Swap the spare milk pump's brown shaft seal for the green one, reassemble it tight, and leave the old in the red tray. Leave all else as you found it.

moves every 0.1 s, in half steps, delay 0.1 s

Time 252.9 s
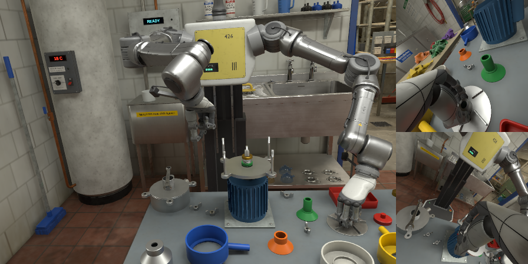C519 R496574451499600500543500591001t518539622i519564623m507548571r489545562e447511500 L605645440500600500577500564023t514476634i525436636m507438636r489457571e647544523

Rt498504499 L498498504t503471492i498514495m499511494
Rt498504499 L498492504t503472492r500500497
Rt498504499 L498482502t503471491i497516494m499513494r500500497e499486492
Rt498504498 L496460500t503472491i496516494r500500497
Rt498504498 L496438500t503472491r500500497
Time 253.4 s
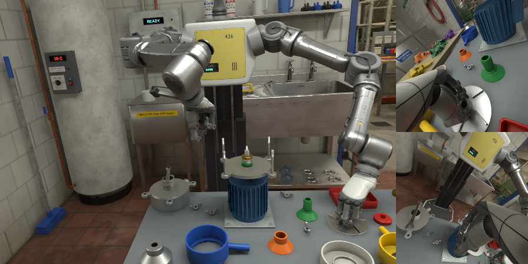C519 R496574450499600500542500591001t518539622i519564623m507548571r489545562e447511500 L605643440500600500577500564019t515473634i527437636m506439635r489456567e648542523

Rt498504498 L498418502t503472491r500499497
Rt498504499 L498408504t503472491r500499497
Rt498504499 L496398502t503472491r500499497
Rt498504499 L496396504t503472491
Rt498504499 L494392503t503472491m500512494r500499498e516440504
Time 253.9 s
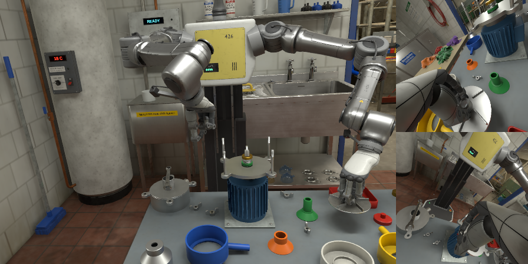C519 R496574450499600500543500591001t518539622i519564623m507548571r489545562e447511500 L605622440500600499577500564019t515473634i526437636m506439635r489455562e654529525

Rt498504499 L492392505t503472491e515440507
Rt498504499 L479390508t503472491r500498499e511442505
Rt498504499 L465390513t503472491e506448501
Rt498504498 L443394517t503472491
Rt498504498 L428404523t503472491
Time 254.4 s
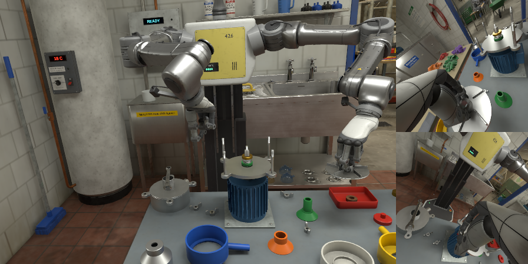C519 R496574450499600500542500591001t518539622i519564623m507548571r489545562e447510500 L600596442500600499577500564019t515473634i526437636m508439635r489453560e659513529

Rt498504498 L414416526t503472491
Rt498504499 L404426529t503472491
Rt498504499 L397438534t503472491
Rt498504499 L393446536t503472491
Rt498504499 L389454535t503472491i497517493e468502459
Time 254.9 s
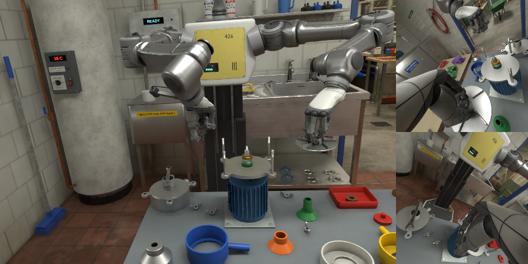C519 R496574450499600500542500591001t518539622i519564623m507548571r489545562e447511500 L577577449500600499576500564019t515473634i526437636m508439635r489453560e658506527

Rt498504499 L387462535t503472491e459506452
Rt498504499 L385472537t503472491e455516446
Rt498504499 L385482539t503472492i496517494e446522443
Rt498504498 L387496537t503472492
Rt498504498 L391514537t504472491
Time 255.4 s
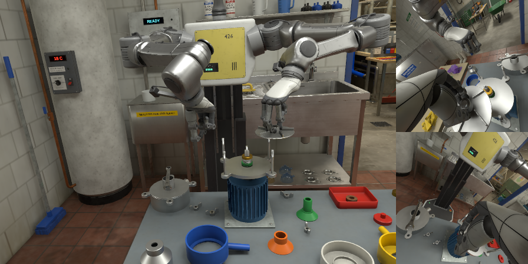C519 R496574450499600500542500591001t518539622i519564623m507548571r489545562e447511500 L549570457500600500576500564019t515473634i528438636m508439635r489453560e648509515

Rt498504498 L411532531t504472491
Rt498504499 L436544522t504471491m498511495
Rt498504499 L465538513t504471491
Rt498504499 L487524507
Rt498504499
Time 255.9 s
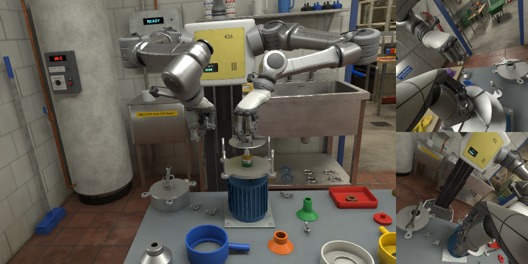C519 R496574450499600500542500591001t518539622i519564623m507548571r489545562e447511500 L532579462500600500577500564019t515473634i528438636m507439635r489453560e636520506

Rt498504499 L500500504
Rt498504499
Rt498504499 Lt505472491i494517493
Rt498504498
Rt498504498
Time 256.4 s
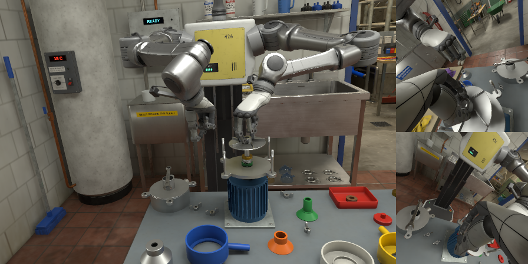C519 R496574450499600500543500591001t518539622i519564623m507548571r489545562e447511500 L532580462500600500577500564019t515473634i526437636m507439635r489453560e636522506

Rt498504498
Rt498504499 L498498500
Rt498504499 L498498498
Rt498504499 L496500496502502500500
Rt498504499 L495502494
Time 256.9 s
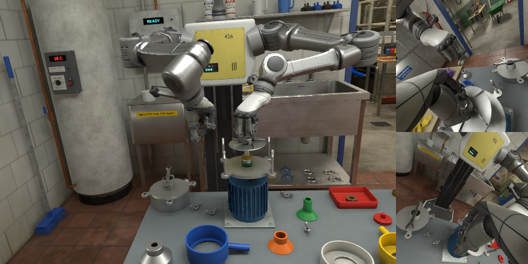C519 R496574450499600500542500591001t518539622i519564623m507548571r489545562e447511500 L532580462500600500577500564019t515473634i525437637m507439635r489453560e636522506

Rt498504499 L496510496
Rt498504499 L498516500
Rt498504499 L498522502
Rt498504498 L498524502
Rt498504498 L498526504
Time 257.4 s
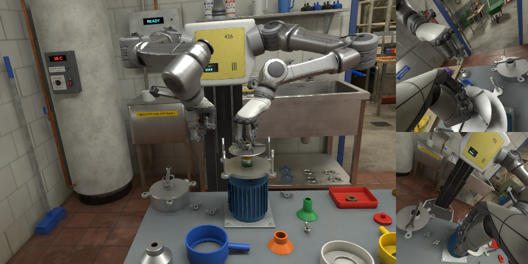C519 R496574450499600500542500591001t518539622i519564623m507548571r489545562e447511500 L531585461500600501577500564019t515473634i525437637m507439635r489453560e635524506

Rt498504498 L498526504
Rt498504499 L498520502
Rt498504499 L498510502
Rt498504499 L498502502
Rt498504499
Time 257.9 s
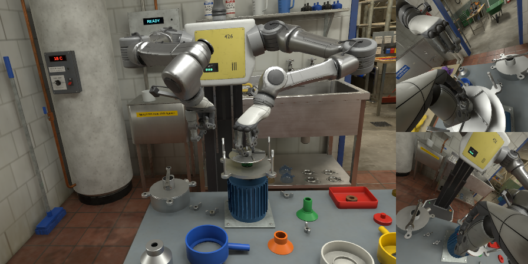C519 R496574451499600500542500591001t518539622i519564623m507548571r489545562e447511500 L531590461500600500577500564019t515474634i525437636m507439635r489453560e634528506

Rt498504499
Rt498504499
Rt498504499 L500504502t503478494i498514495m500507497
Rt498504498 Lt501492499i499505499m500502499
Rt498504498 Lt500501500i500499500m500499500
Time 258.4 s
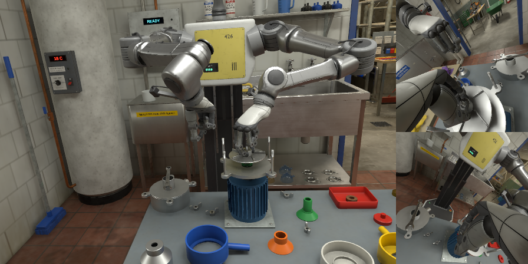C519 R496574451499600500543500591001t518539622i519564623m507548571r489545562e447511500 L531590461500600500577500564020t514474634i526438636m507439635r489453560e634528506

Rt498504498 Li499499500
Rt498504499 Li499498500m500499500
Rt498504499 Lt500500499m500499500
Rt498504499 Lt500502500i500496500m500497500
Rt498504499 Lt499504500i500490500m500491500r500501503
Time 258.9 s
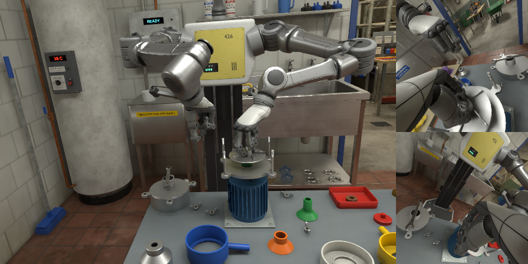C519 R496574451499600500543500591001t518539622i519564623m507548571r489545562e447511500 L531590461500600500577500564024t514477634i525436636m507437635r489453560e634528506

Rt498504499 Lt499506500i500482499m500487500r500503506
Rt498504499 Lt499508499i500480498m500487500r500503507
Rt498504499 Li500482498m500491500r500502507
Rt498504498 Li500489499m500493501r500501505
Rt498504498 Lt501496500m500496500r500500504
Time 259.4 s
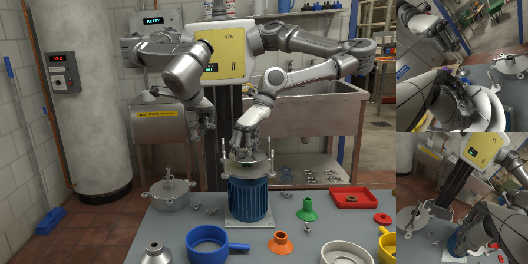C519 R496574451499600500542500591001t518539622i519564623m507548571r489545562e447511500 L531590461500600500577500564049t513485633i525415634m507423635r489457569e634528506

Rt498504498 Lt501493501i500503502m500498501
Rt498504499 L498500502t500498501
Rt498504499 L498494502i500505501
Rt498504499 L498486502i500505500
Rt498504499 L500468502i500505500e502476496
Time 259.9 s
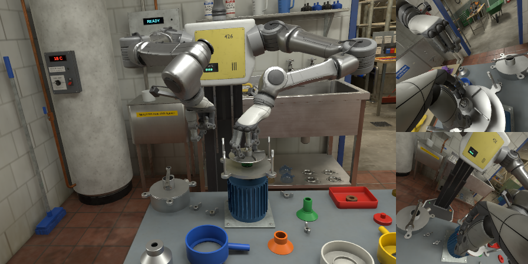C519 R496574450499600500542500591001t518539622i519564623m507548571r489545562e447511500 L531590461500600501577500564049t513484634i525417635m507421636r489456572e634528506

R501498506t498504499 L506452503t501488499m500505499r500500498e506458495
R513496511t498504499 L525440506t502478496i499507499m500510497r500500497
R532496515t498504499 L545438508t500499500i500501500m500499500r500501500
R560496522t498504498 L571440507t499504501i500499500m500496501r500500502
R587498530t498504498 L591444507r500500502
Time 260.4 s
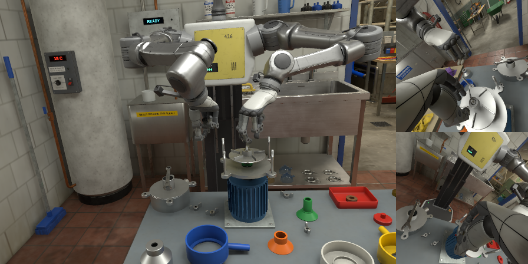C519 R500574452499600500543500590001t518539622i519564623m507548571r489545562e448511500 L538577461500600500577500564032t515472633i525424635m507425634r489457570e639518508

R602500536500500498500t498504498e556504493 L603452508
R604506536t498504499e562504494 L605458508t500501500
R596520535t498505499e566512496 L603464508
R583534530t498506498i501495498m500501499r500501499 L595470509
R558544523t498507498i501494498m500501498 L575478505
